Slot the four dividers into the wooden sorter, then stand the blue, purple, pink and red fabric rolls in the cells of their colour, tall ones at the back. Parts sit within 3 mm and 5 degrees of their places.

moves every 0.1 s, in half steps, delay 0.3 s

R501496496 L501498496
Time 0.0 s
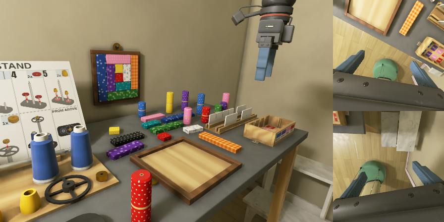C517 R702510461500600500555500583110e784358474 L564514377500600500555500583110e574452250

hold
B503501499
B506503497
B508504495
L498498498 B511505494
B514506494
B516507492
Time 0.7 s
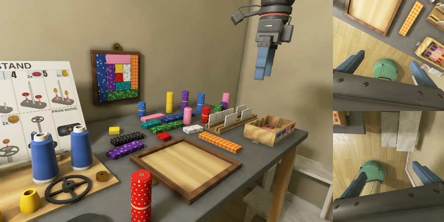C517 R702510461500600500556500583110e783358474 L563514378500600500556500583110e572452252

B518508490
B521510489
B523510489
B525511488
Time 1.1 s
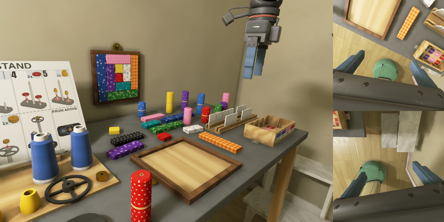C517 R698510464500600500558500581110e780358474 L557514385500600500558500581110e563452258

B526512487
B528513486
B529513486
B530513485
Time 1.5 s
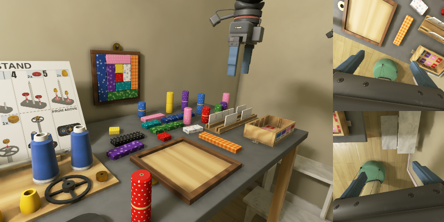C517 R693510468500600500561500579110e775358475 L549514394500600500561500579110e551452267

B531514484
B531514484
B532514484
B532514484
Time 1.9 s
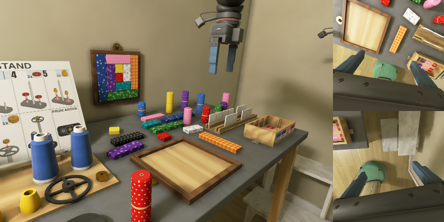C517 R688510472500600500564500577110e770358476 L541514404500600500564500577110e536452279

B532514483
B531514484
B531514485
B529513485
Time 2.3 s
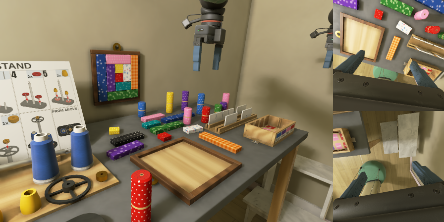C517 R682510478500600500568500573110e764358478 L532514417500600500568500573110e520452292

B529512485
B527512487
B526512487
B523510488
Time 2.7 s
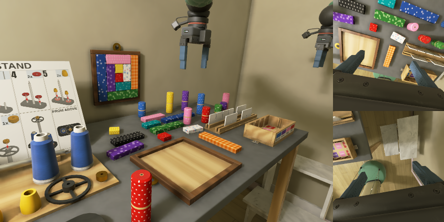C517 R676510484500600500571500570110e759358480 L523514430500600500571500570110e506452306

B522509489
B519509490
B517508491
B515507493
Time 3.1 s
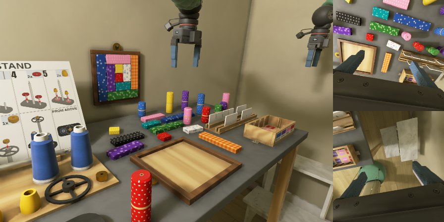C517 R672510489500600500574500567110e754358481 L517514441500600500574500567110e496452317

B513506494
B509504495
B507503496
B505502498
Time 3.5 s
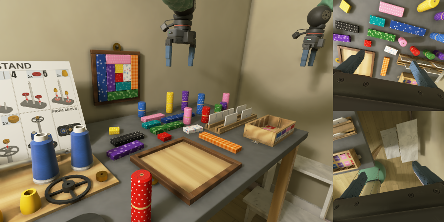C517 R669510492500600500576500565110e752358482 L513514448500600500576500565110e489451324

hold
hold
L501498496500502500460
L508502498500508500460
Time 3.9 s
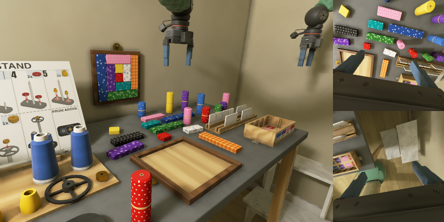C517 R668510493500600500576500565110e751358483 L512514451500600500576500565110e487452326

L519508502500514500460
L532516505500524500460
L540522505500534500460
L546524506500538500460
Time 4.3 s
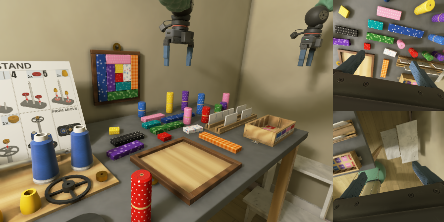C517 R668510493500600500576500565110e751358483 L513515451500600500579500562088e488452327

L550524505502538500462
L548522505502538500500
L546522504500538500500e516510535
L548524505500538500500e517508537
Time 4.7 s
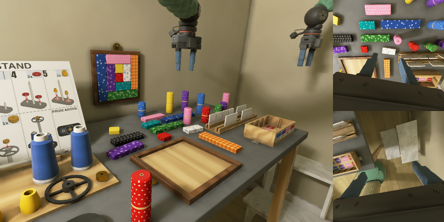C517 R668510494500600500576500565110e751358483 L524521453500600500593500536025e490455331

L547524508500538500500e516508535
L548524505500538500500
L549522507500538500500
L548522505500538500500
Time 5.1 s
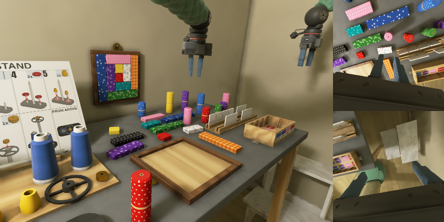C517 R668510493500600500576500565110e750358483 L533526455500600500599500512025e492456336

L546522506502536500500
L548524505502538500500
L548524505500538500500
L546522506500538500500
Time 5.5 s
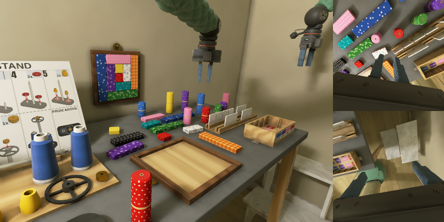C517 R668510493500600500576500565110e750358483 L544531457499600500598501483025e495458342

L546522506500538500500
L546524506500538500500e523508538
L549528507500538500500e525508539
L546542506500538500500e529518538
